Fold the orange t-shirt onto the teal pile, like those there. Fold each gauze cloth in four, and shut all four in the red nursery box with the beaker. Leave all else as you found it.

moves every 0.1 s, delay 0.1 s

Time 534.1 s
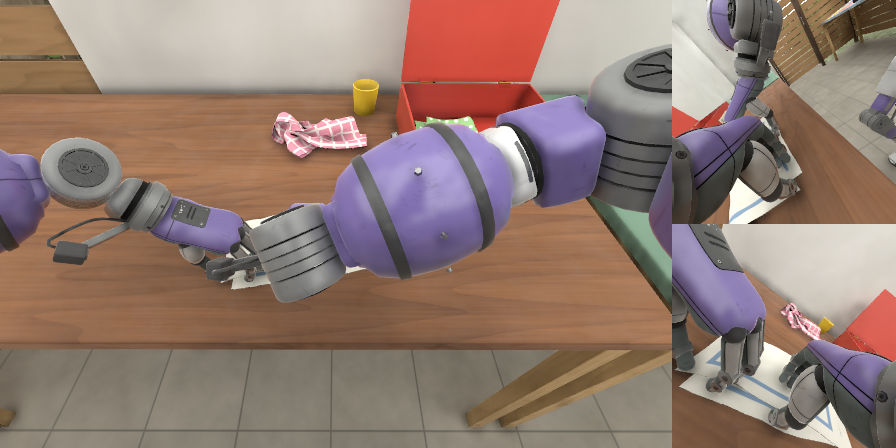C549 R487602322500599512498488599039t515519625i521574625m504574625r487575621e559532301 L461602314514599501401514498025t515473624i521434625m504433625r488433621e386537262 E500549

L500502498
hold
hold
R500499500 L500500500t501505501i500496500m500497500r500496500e500496501
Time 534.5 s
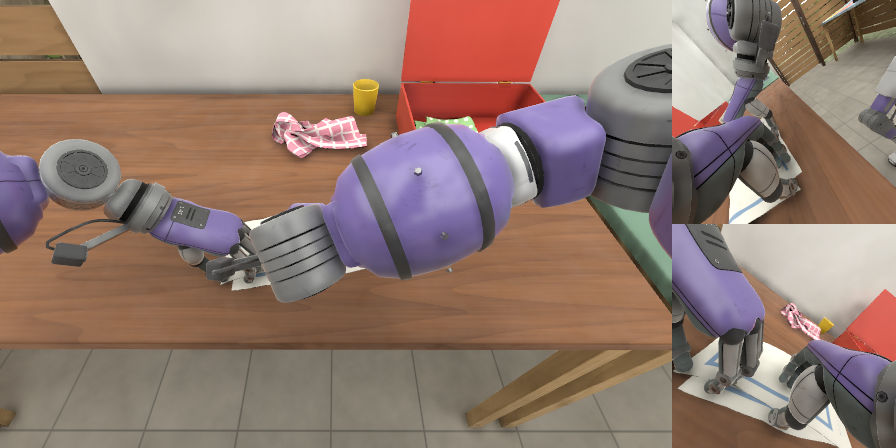C549 R487602322500599512498488599039t515519625i521574625m504574625r487575621e559532301 L461602314514599501401514498024t515473624i521434625m504433625r488433621e385537262 E500549

R501497501 L500497500t501512501i500491500m500491500r500491500
R502492501499500500500 L500494500500500501500t501520500i500486500m500486500r500487500
R504489500 L500492499t500520499i500483500m500483500r500486500
R506487500499500500500t499500500 L501491499500500501500t499512499r500487500
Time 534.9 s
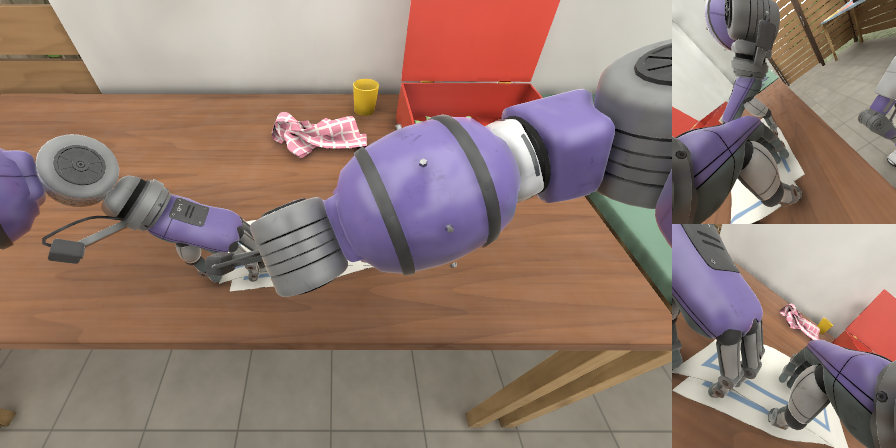C549 R488600322500599511498489599039t516519625i521574625m504574625r487575621e559531301 L461600313513599500401513498049t516487625i521423625m504422625r488423622e386536262 E500549

R508487500498500500500 L501491500500500502500t499504500
R509487501 L501492501500500502500r500496500
R511488501498500500500 L502493501500500502500
R515487501498499500500 L503494501500500502500
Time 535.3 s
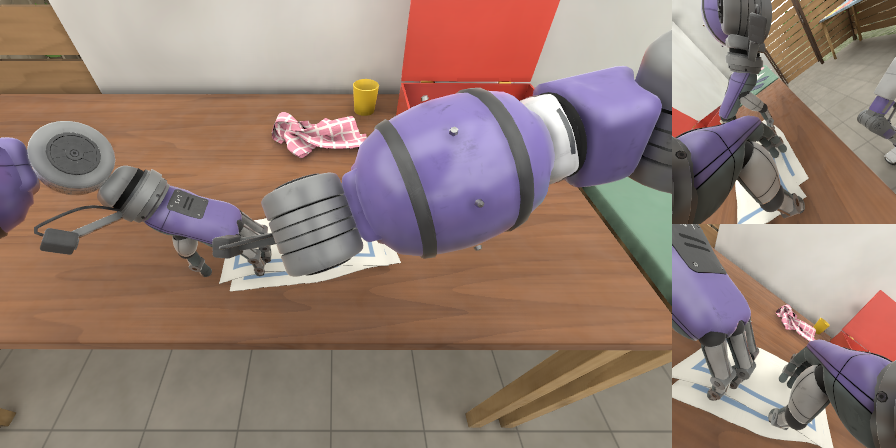C549 R491594323500600509498491600039t515519625i521574625m504574625r487575621e563527300 L461597313511599500401511498066t515494624i521413625m504413625r488412622e385534262 E500549

R520487500497499500500 L504494502500499503500
R525487501497498500500e528486490 L505494504499499504500
R528487501497497500500 L507494505500499504500
R531487502497497500500 L508495506500499503500
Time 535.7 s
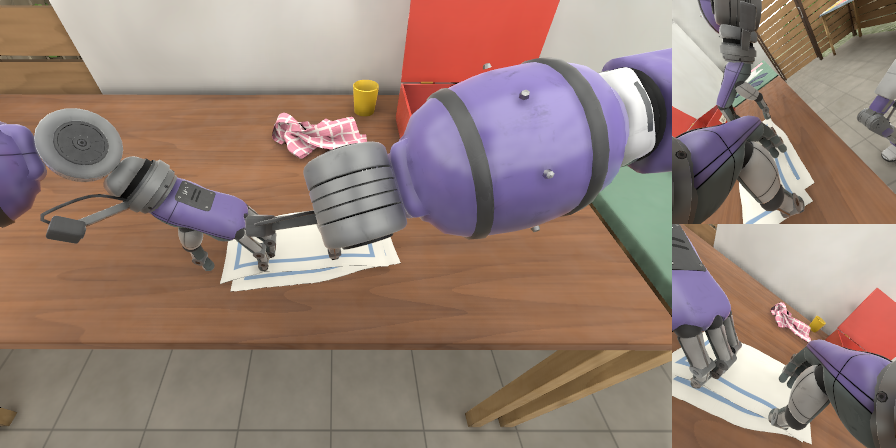C549 R500590323500600505495495600039t515519625i521574625m504574625r487575621e573524298 L463596315506600500400506497066t515494625i521413625m504413625r488412622e387533265 E500549

R533489500497497500500 L509497506500498503500
R533488501498497500500 L509495507500498503500
R534489501498497499500 L510496507500498503500
R533490501498497499500 L510498507
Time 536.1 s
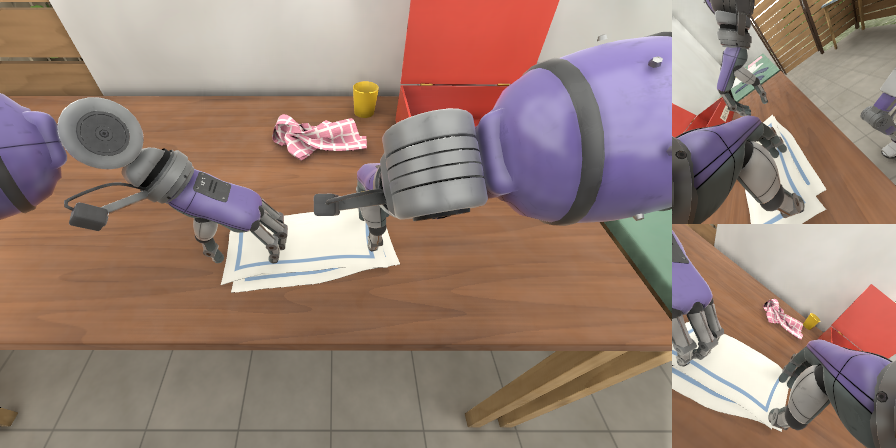C549 R513585324500600502491498600039t515519625i521574625m504574625r487575621e588520291 L467594318501600500400501494066t515494625i521413625m504413625r488412622e390531269 E500549

R531490501499497500500 L510499508500498501500
R529491500499497500500 L511499508
R528491500 L512500508500498500500
R527492501500498500500 L513501508500498500500
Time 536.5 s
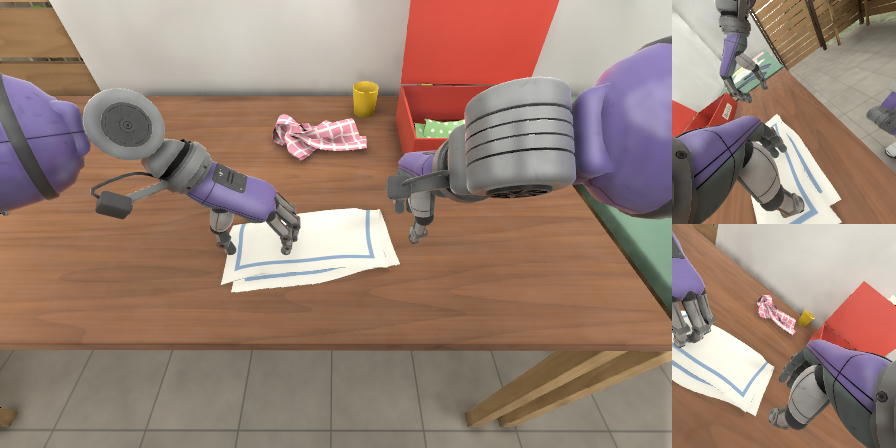C549 R526581324500600500487500599039t515519625i521574625m504574625r487575621e601518281 L471594321500600500400500492066t515494625i521413625m504413625r488412622e393531273 E500549

R528493501500498500500 L514501509500498500500
R528493501500498500500 L516501510500498500500
R527493501 L517501511500498500500
R527493501500498500500 L518502511500498500500
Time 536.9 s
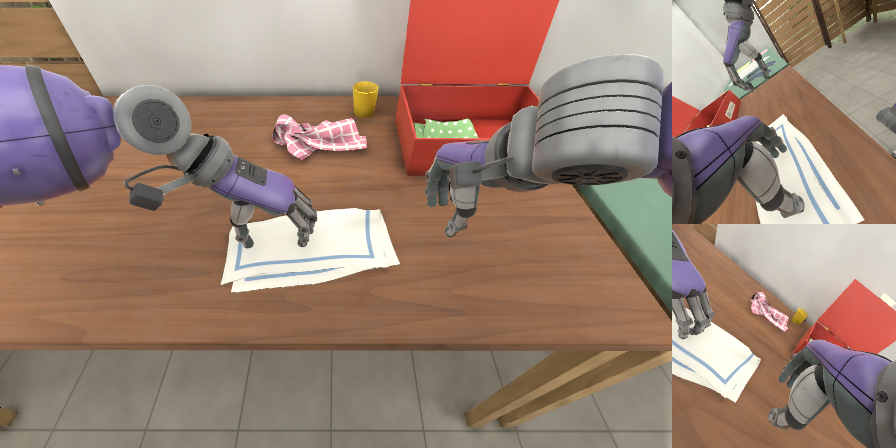C549 R538578324500600500484500599039t515519625i521574625m504574625r487575621e610519271 L477594325500600500401500489066t515494625i521413625m504413625r488412622e397531278 E500549

R527494501 L519503512500498500500
R528494501500498500500 L521503512501497500500e517499515
R526495501e512502477 L521503512501497500500e517498514
R521496500 L516503509e514500511
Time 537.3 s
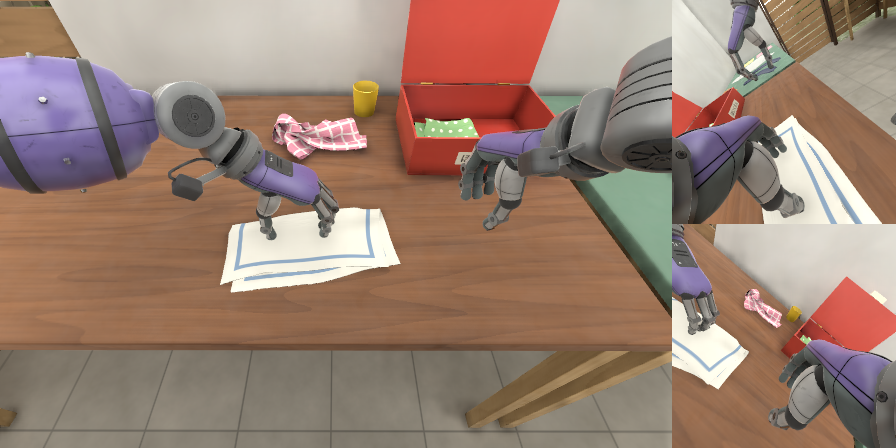C549 R548575325500600500482500598039t515519625i521574625m504574625r487575621e617520261 L484594329500600500401500486066t515494625i521413625m504413625r488412622e404531284 E500549

R514496500 L511502507500499499500e510500507
R507500500 L506502504e506501504
R503500501500499500500
hold
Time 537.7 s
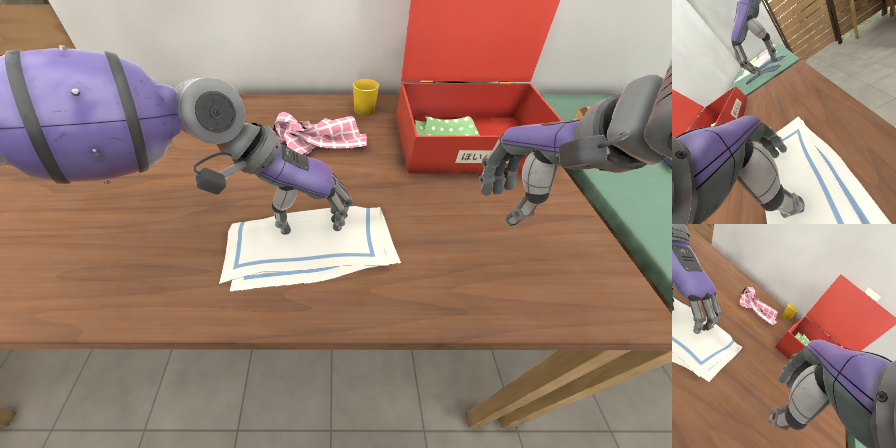C549 R554573325500600500481500598039t515519625i521574625m504574625r487575621e620519255 L490594332500600500401500484066t515494625i521413625m504413625r488412622e409530287 E500549

hold
L499503499
L498506499
L497509500
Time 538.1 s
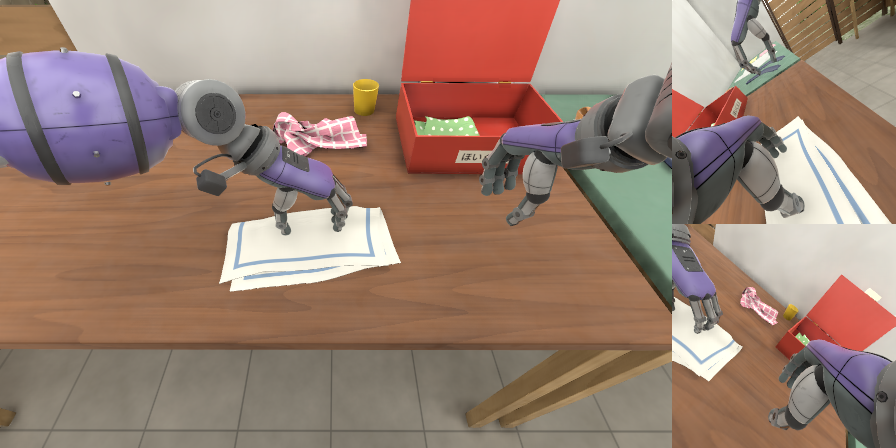C549 R554573325500600500480500598039t515519625i521574625m504574625r487575621e620519255 L489595332501600500401501484066t515494625i521413625m504413625r488412622e408530287 E500549

L497511500
L498512500
L498510500
L499509500500501500500
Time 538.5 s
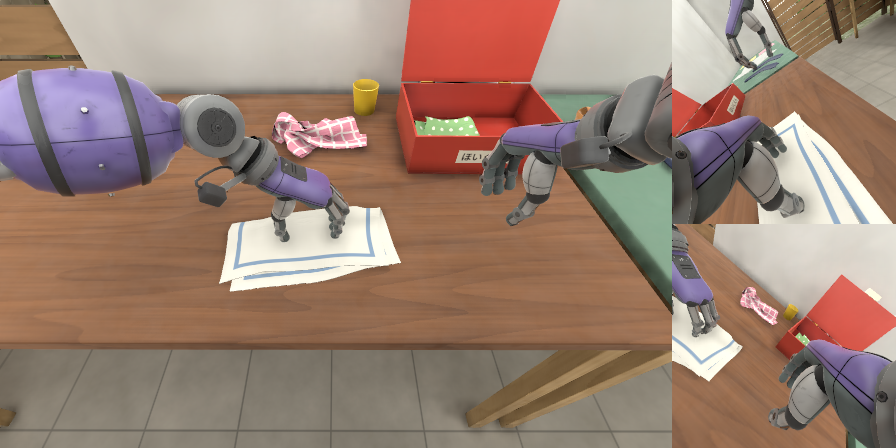C549 R554573325500600500480500598039t515519625i521574625m504574625r487575621e620519255 L488600332501600500401500484066t515494625i521413625m504413625r488412622e408533287 E500549

L500507500
L500506500
L500505500
L500504500
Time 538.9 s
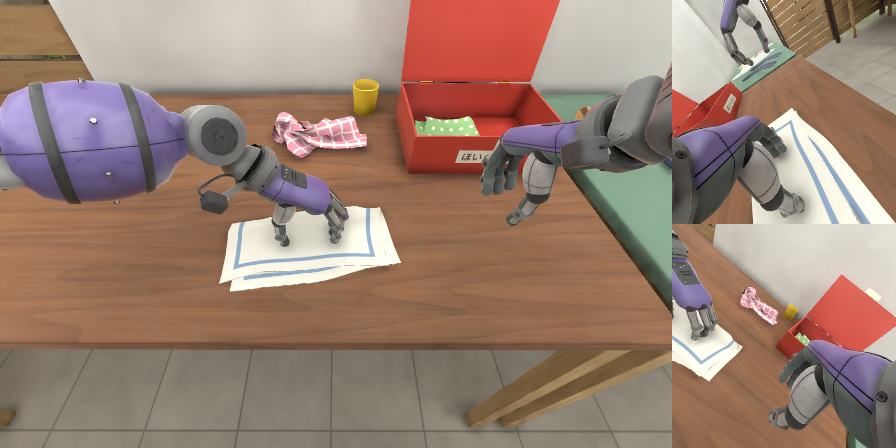C549 R554573325500600500480500598039t515519625i521574625m504574625r487575621e620519255 L488603332501600500401501485066t515494625i521413625m504413625r488412622e408535287 E500549

L500504500
R500500500 Lm500499500
L500504499500500501500t499499500
Li500499500
hold
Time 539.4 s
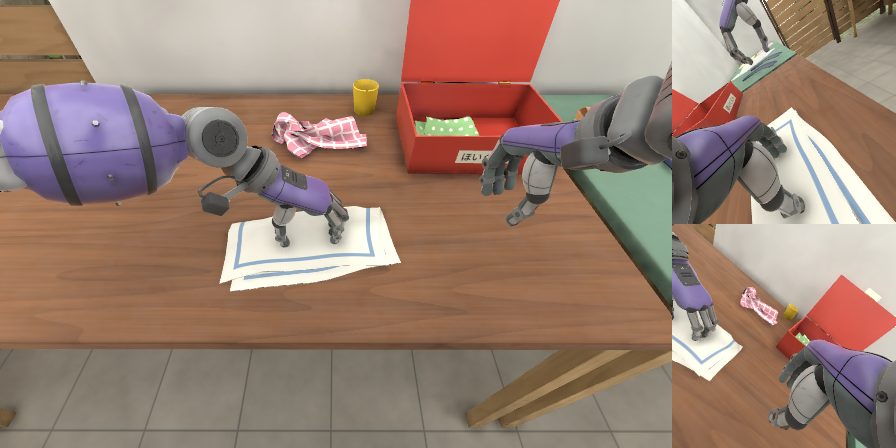C549 R554573325500600500480500598039t515519625i521574625m504574625r487575621e620519255 L488603332500600500401500485066t515495624i521413625m504413625r488412622e409535287 E500549

Lt499498500m501498501
hold
Lt500496500i500503500m500502501r500503500
Lt500495500i500505500m500505500r500505500
Lt500495500
Lt500495500i500505500m500505500r500505500
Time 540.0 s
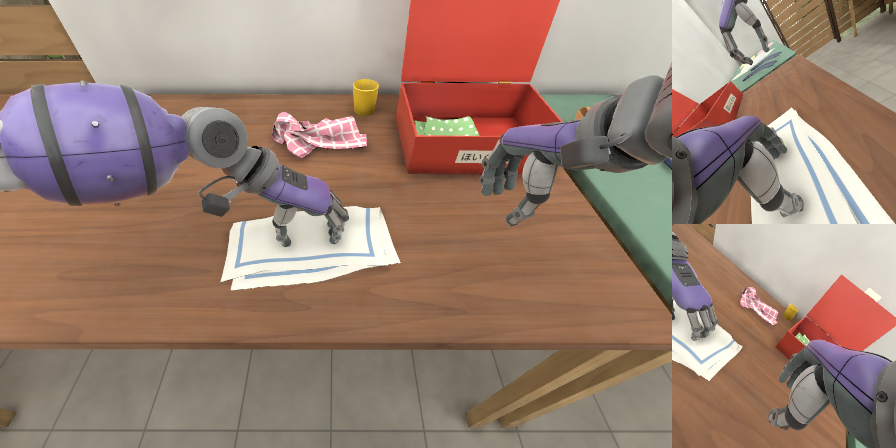C549 R554573325500600500480500598039t515519625i521574625m504574625r487575621e620519255 L488603332501600501401501485063t515493624i521415625m504414625r488415622e409535287 E500549

Lt500495500i500505500m500505500r500505500
Lt500495500i500505500r500505500
Lt500495500i500505500m500505500r500505500
Lt500495500i500505500m500505500r500505500
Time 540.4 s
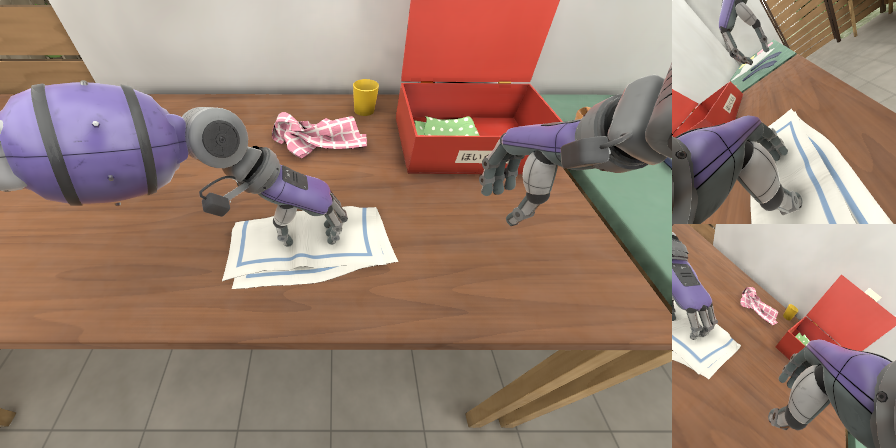C549 R554573325500600500480500598039t515519625i521574625m504574625r487575621e620519255 L488603332500600500401500485055t515490624i521419625m504420625r488421622e409535287 E500549

Lt500495500i500505500r500505500
Lt501495500i500505500m500504500r500505500
Lt501495500i500505500m500504500r500505500
Lt501495500i500505500m500504500r500505500
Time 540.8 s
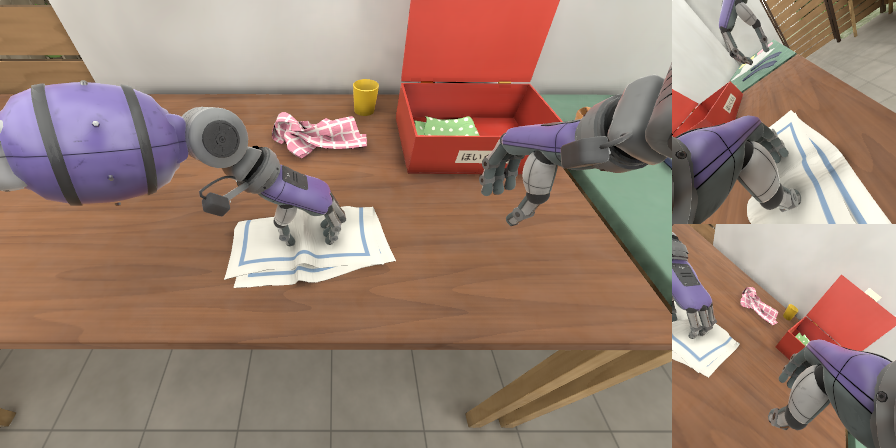C549 R554573325500600500480500598039t515519625i521574625m504574625r487575621e620519255 L488603332500600500401500485048t514486624i521423625m504424625r488427622e409535287 E500549

Lt500495500i500505500m500504500r500505500
Lt500495500i500505500m500504500r500505500
Lt500495500i500505500m500504500r500505500
Lt500495500i500505500m500504500r500505500
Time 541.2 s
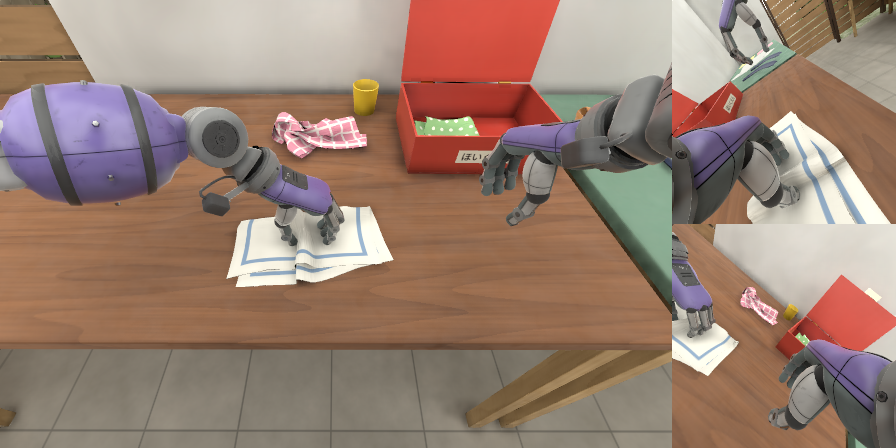C549 R554573325500600500480500598039t515519625i521574625m504574625r487575621e620519255 L488603332500600500401500485040t515483624i521427625m504429625r488433622e409535287 E500549

Lt500495500i500505500m500504500r500505500
Lt500495500i500505500m500504500r500505500
Lt501494500i500506500m500504500r500505500
Lt501494500i500506500m500504500r500505500
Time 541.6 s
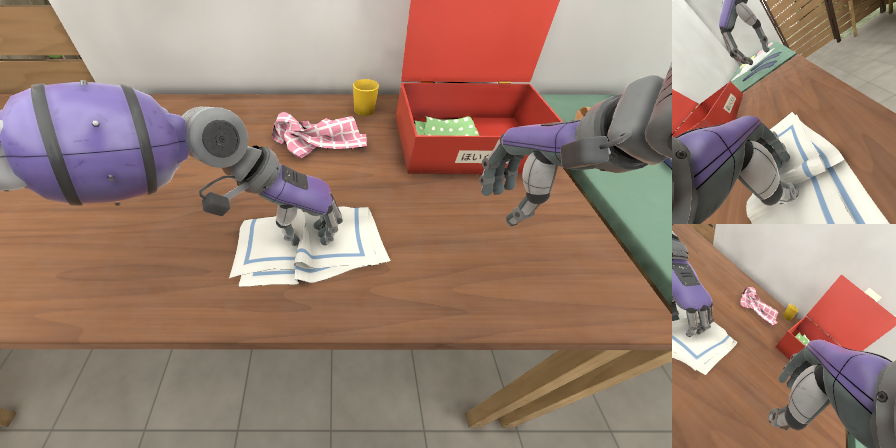C549 R554573325500600500480500598039t515519625i521574625m504574625r487575621e620519255 L488603332500600500401501485032t514479625i521431626m504433625r488439622e409535287 E500549

Lt501494500i500506500m500504501r500505500
Lt500494500i500507500m500504501r500505500
Lt500494500i500507500m500505500r500505500
Lt500493499i500508499m500506499r500505500
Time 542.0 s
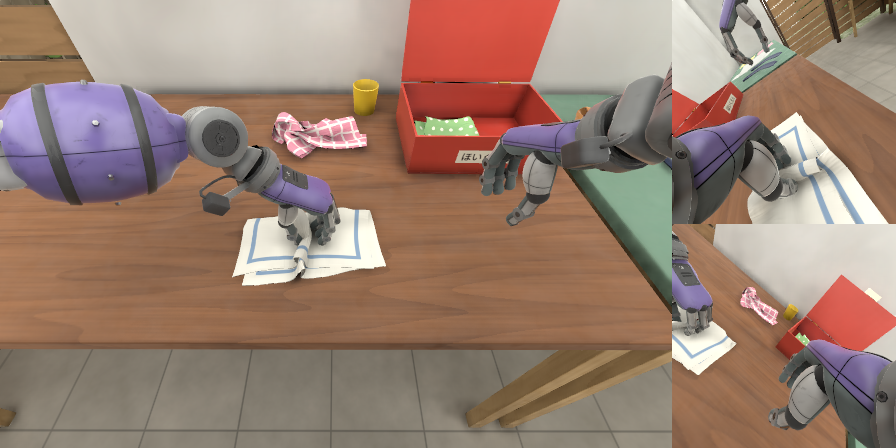C549 R554573325500600500480500598039t515519625i521574625m504574625r487575621e620519255 L489603332501600500401501485020t515473625i521437626m504439626r488446622e409535287 E500549

Lt500493499i500508499m500506499r500506500
Lt500494500i500507500m500505500
Li500506500m500504500
Lt500495500i500501499m500504500
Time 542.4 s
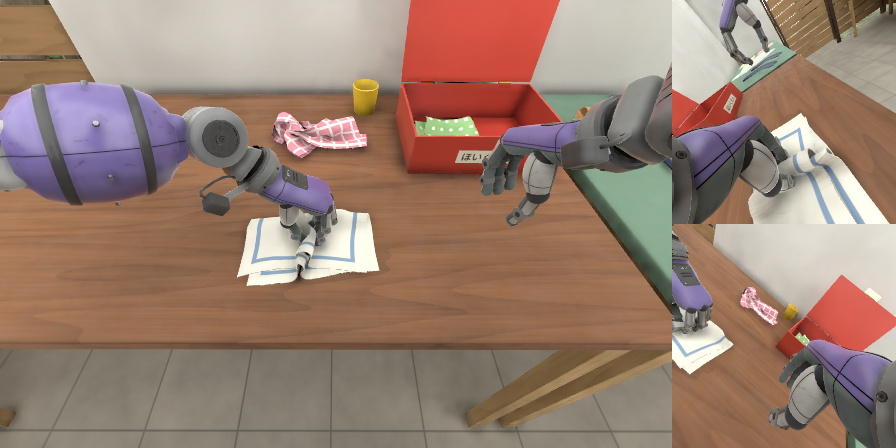C549 R554573325500600500480500598039t515519625i521574625m504574625r487575621e620519255 L489603332501600500401501485006t515466625i521444626m504445625r487452622e409535287 E500549

Lt500493500i500500499m500505500
Lt500492499m500505500
Lt500498499m500506499
Lt500493498i500502500m500502499
